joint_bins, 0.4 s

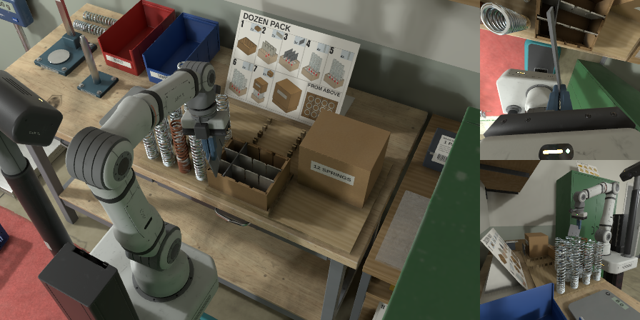R joints -5 -15 126 -11 80 -10, 312 -39 267, -18 -19 -97, 31 -94 12, 2. Torso joints 514. Base. Camera -397 -576 1300, 54 34 -77, 49 -87 -5

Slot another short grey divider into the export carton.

159 164 85 151 148 139 0 128 128 128 128
